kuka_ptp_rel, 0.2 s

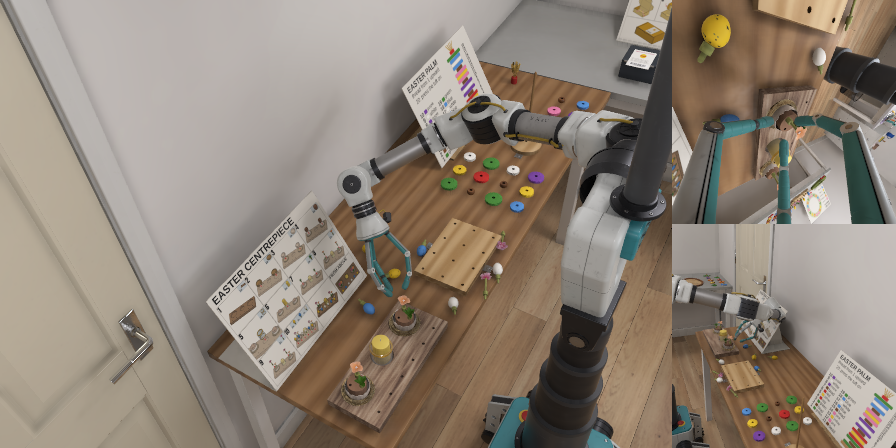R joints 77 20 -105 61 -54 82 57, 461 37 98, -56 32 -76, -71 30 64, 37, tips 0 -25 199, 22 13 199, -21 12 200. Torso joints 401. Base. Camera -103 916 1388, 45 -55 -70, -83 -55 -10

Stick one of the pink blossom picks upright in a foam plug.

PTP_REL {A1 2.39, A2 6.44, A3 -0.99, A4 11.59, A5 -3.74, A6 -4.87, A7 7.73}
